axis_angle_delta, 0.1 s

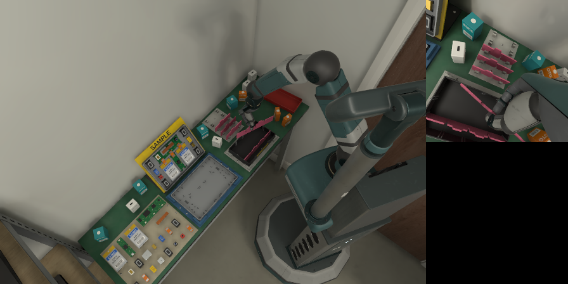R 416 214 923, -55 -10 -83, 81 17 -56, 0, tips 18 43 122, 19 53 108, 6 43 71. Base. Camera -253 566 2134, 47 -12 -87, -32 -95 -5

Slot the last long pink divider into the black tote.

position: -3.0 2.2 -1.0; rotation: 0.00 -0.06 1.00 17.0; thumb: 0.2 0.8 -0.3; index: 0.0 -0.2 -0.1; middle: 0.0 0.0 0.0
base: 0.0 0.0 0.0
